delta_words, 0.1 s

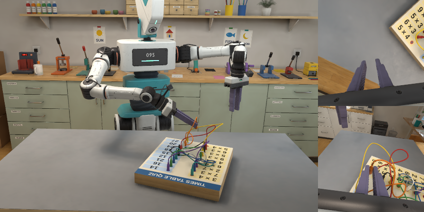R 171 495 1280, 85 53 -5, -6 0 -100, 11. L 387 459 1413, 0 100 0, -82 0 -57, 28. Base. Camera 660, 0 30 95, 100 -1 0

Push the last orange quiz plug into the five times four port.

R right 21 down 21 near 1 tipaway 0 close 10 L right 0 B500500500
